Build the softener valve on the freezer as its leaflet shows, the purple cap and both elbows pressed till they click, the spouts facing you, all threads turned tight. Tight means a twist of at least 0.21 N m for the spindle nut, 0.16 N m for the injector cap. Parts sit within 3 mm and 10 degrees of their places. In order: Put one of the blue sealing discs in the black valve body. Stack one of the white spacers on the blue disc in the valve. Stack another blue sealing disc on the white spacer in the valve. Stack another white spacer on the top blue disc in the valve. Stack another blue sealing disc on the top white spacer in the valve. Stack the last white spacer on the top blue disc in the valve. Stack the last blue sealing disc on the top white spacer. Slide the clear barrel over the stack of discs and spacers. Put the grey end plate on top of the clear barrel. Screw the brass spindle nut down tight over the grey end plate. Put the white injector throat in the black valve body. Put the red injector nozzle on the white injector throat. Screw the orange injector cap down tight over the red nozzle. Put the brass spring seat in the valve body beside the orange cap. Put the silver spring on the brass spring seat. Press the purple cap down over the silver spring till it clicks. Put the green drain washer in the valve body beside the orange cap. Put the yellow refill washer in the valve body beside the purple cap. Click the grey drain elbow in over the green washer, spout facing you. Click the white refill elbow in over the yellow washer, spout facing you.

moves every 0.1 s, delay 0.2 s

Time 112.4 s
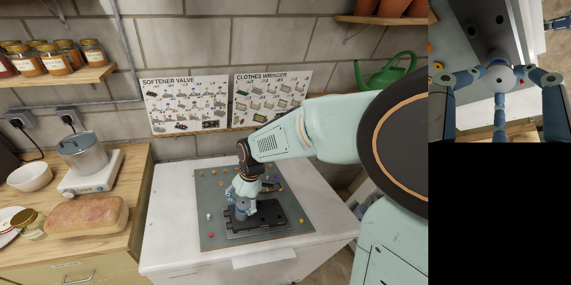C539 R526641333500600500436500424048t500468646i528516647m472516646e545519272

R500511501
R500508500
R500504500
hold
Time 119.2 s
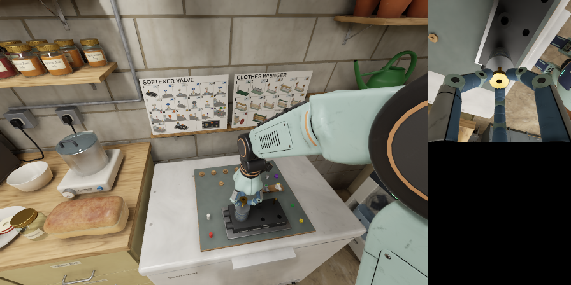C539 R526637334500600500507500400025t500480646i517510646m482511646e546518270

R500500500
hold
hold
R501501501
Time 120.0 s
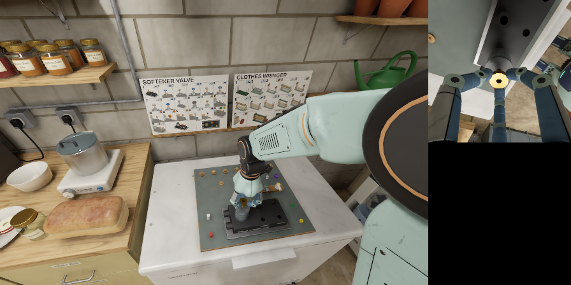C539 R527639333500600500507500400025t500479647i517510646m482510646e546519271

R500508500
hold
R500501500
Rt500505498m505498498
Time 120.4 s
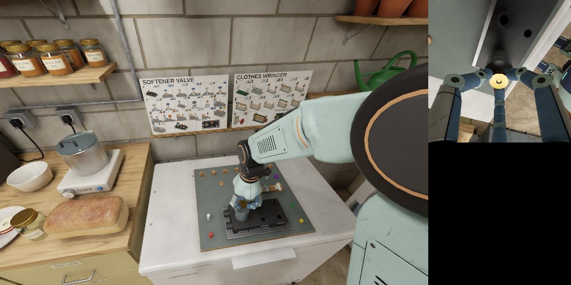C539 R527642333500600500507500400025t500479647i517510646m482510646e545519273

Rt500504498i496497498
R500501500500504500500t500506498i494496498m507497498
R500501500500522500500t500509496i489494495m511494495
R500501500500541500500t500511496i487493494m513492494
R500501500500550500500
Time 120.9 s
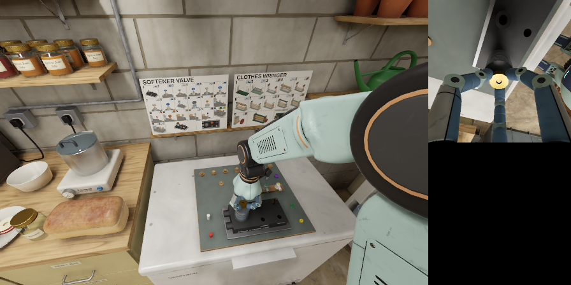C539 R527642333500600500494500400024t500480646i517509646m483511646e545519273

R499500500500552500500t500510496
R499500500500552500500i486493494
R499501500500552500500
R499501500500552500500
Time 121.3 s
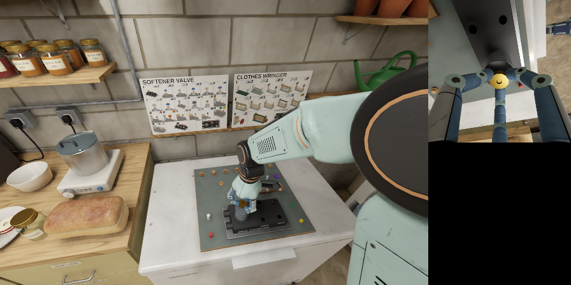C539 R526642333500600500427500432023t500481646i517509646m483511646e545519273

R499501500500552500500
R499501501500552500500
R499501501500551500500i486494493m512491494
R500501501500551501500
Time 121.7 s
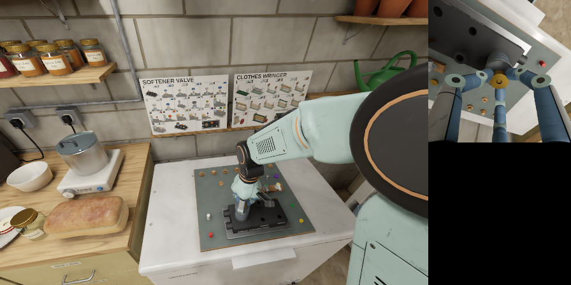C539 R526642333501600500400501503023t500481646i517509646m483511646e545519273

R500501501500552501500
R500501501500552500500
R500501501500552500500
R500501501500553500500
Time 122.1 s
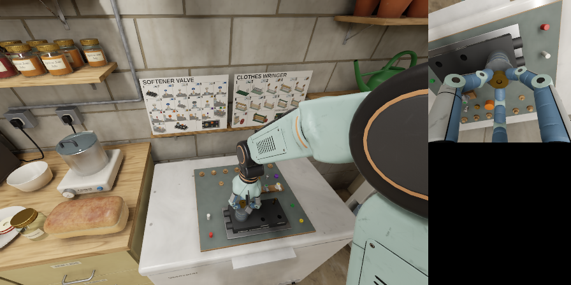C539 R526642333500600500430500572023t500481646i517509646m483511646e545519273

R500501501500553500500
R501501501500552500500
R501501501500552500500i486495493
R501501501500552500500
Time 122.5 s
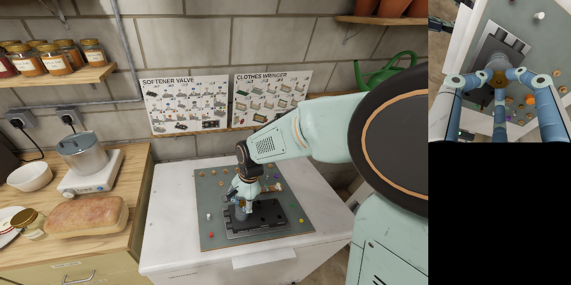C539 R526642334500600500501500600023t500480646i517509646m483510646e545520274

R501501501500552500500
R501501500500552500500
R501500500500552500500
R501500500500552500500
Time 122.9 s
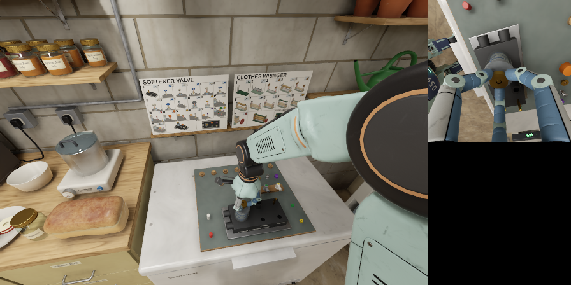C539 R526643334500600500571500570023t500480646i516509646m483510646e545520274

R501501500500552500500
R501501500501552500500
R501501499501552500500
R501501499500552500500
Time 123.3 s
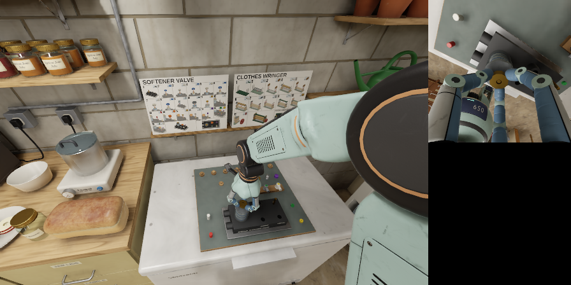C539 R526643334500600500600500501023t500480646i516509646m482510646e545520274

R501501499500553500500
R500501499500552500500
R500500499500549500500
R500500500500531500500
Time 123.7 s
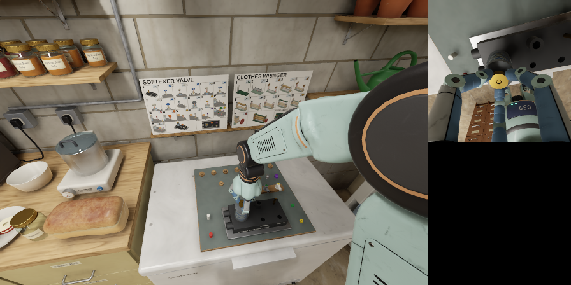C539 R527643334500600500572500430023t500480646i516509646m482510646e545520274

R500501500
Rt500507497i490498496m508494496
Ri490497496m509493496
Rt500506498i492497497m508495497
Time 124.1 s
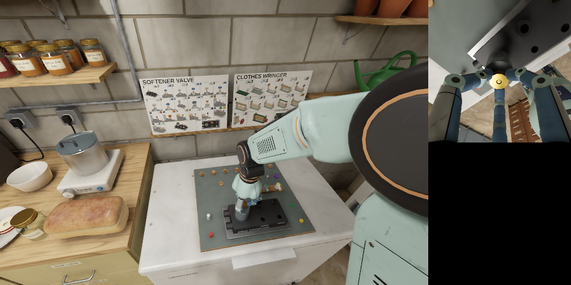C539 R527643334500600500550500414023t500480646i516509646m482510646e545520274

Rt500502499i497499499m503498499
R500500500500496500500t500499500i501500500m500501500
R500500500500478500500t500497500i503501500m498502500
R500500500500458500500t500495500i504502500m496503500
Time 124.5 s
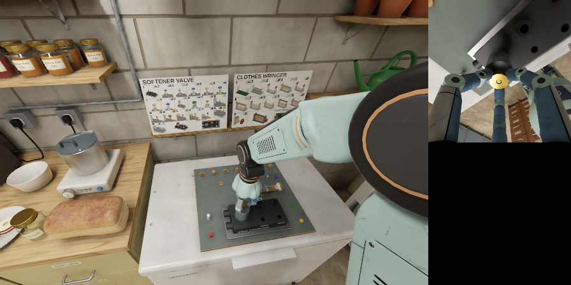C539 R527643334500600500552500415026t500479647i517510646m481511646e545519274

R500500500500449500500t500494500i506503500m495503500
R500500500500448500500
R500500500500447500500t500498500m498501500
R500500500500448500500
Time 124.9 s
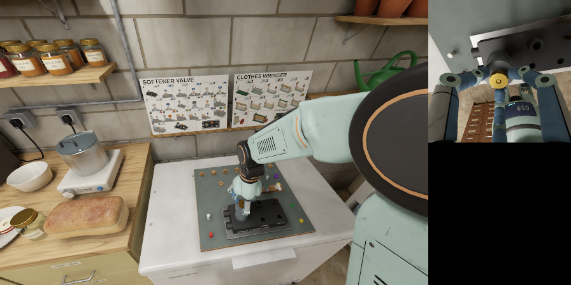C539 R527643334500600500595500467037t500473647i522513646m477514647e545519273

R500500500500449500500
R500500500500448500500
R500500500500448500500
R500500500500447500500
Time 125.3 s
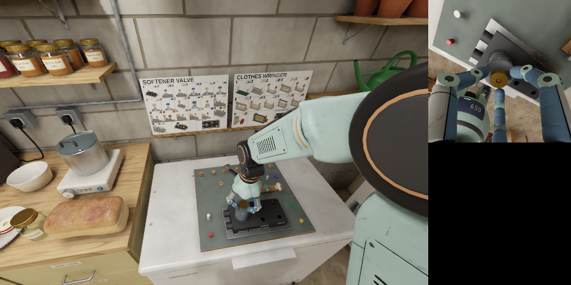C539 R527643334500600500591500542039t500472647i524513646m476514647e545519273

R500500500500448500500
R500500500500449500500
R500500500500449500500
R500500500500448500500
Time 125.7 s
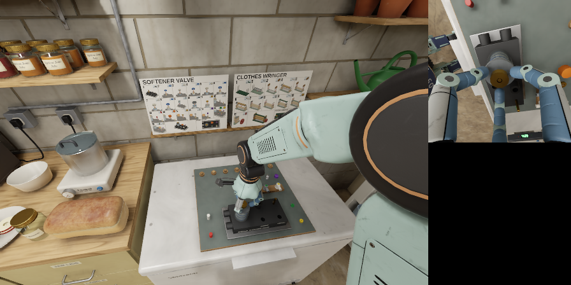C539 R527643334500600500535500594039t500472647i524513646m476514647e545519273

R500500500500449500500
R499500500500448500500
R499500500500448499500
R500500500500447499500
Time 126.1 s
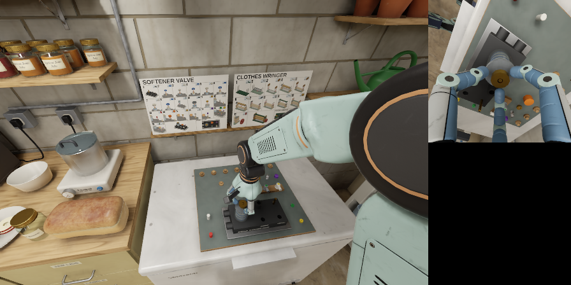C539 R526643333500600500460500592039t500472647i524513646m476514647e545519273

R500500500500448500500
R500500500500449500500
R500500500500449500500
R500500500500448500500
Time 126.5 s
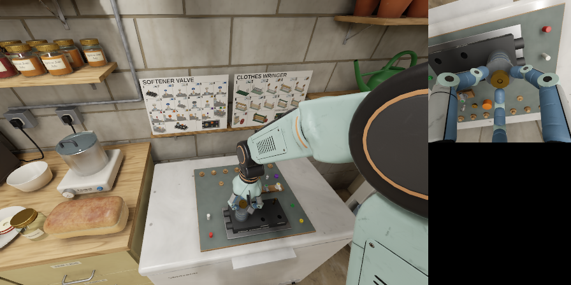C539 R526643334500600500407500537039t500472647i524513646m476514647e545519273

R500500500500447500500
R500500500500448500500
R500500500500448500500
R500500500500449499500
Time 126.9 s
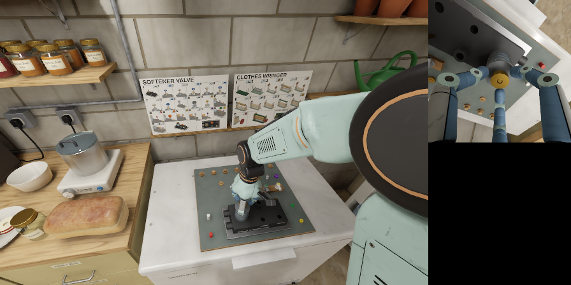C539 R526643333500600500408500460039t500472647i524513646m476514647e545519273

R500500500500449499500
R500500500500448500500
R500500500500447500500
R500500500500451500500
